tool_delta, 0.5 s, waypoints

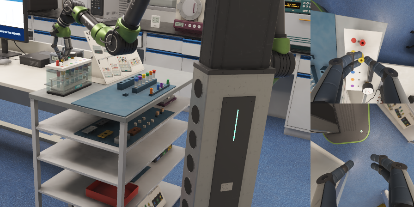R 410 722 1534, 0 100 0, -32 0 95, 39, tips 0 -29 145, 12 28 147, -12 28 147. L -413 395 1721, 0 100 0, -92 0 40, 4, tips 0 12 146, 12 -9 147, -12 -9 147. Base. Camera 1435, 2 33 94, 100 -7 0

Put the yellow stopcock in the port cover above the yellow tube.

R500500500500500500501t500500500 L501499507497495500496t500497499i500503499m500502499 B500500500
